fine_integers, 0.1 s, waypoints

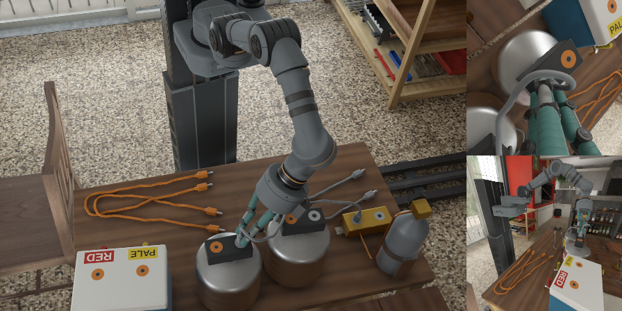R 663 -164 257, -1 -47 -88, -2 -88 47, 21. Base. Camera 1185 -430 1265, -58 25 -77, 39 92 1
66307,-16405,25737,26497,-318,-56,2086,0,0,0

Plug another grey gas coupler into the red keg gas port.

66648,-16516,25435,26486,-322,-57,3099,15,-15,-1
